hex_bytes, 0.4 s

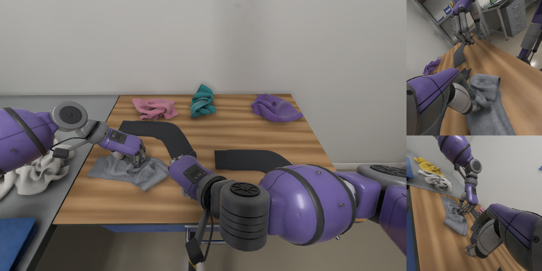R -59 399 175, -20 95 24, -62 -31 72, 35, tips 15 22 125, 21 71 125, 4 71 125, -13 72 121. L -221 464 271, 0 100 0, -100 0 -2, 0, tips 15 -38 125, 18 -50 125, 5 -49 126, -13 -47 122. Base. Head 0 50. Camera 1303, 0 77 64, 100 0 0

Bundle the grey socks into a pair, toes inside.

800800800800800800A3380080080080080080080080080080080080082B812850800800800FFF800800800800800800800800800800800800800800800800800
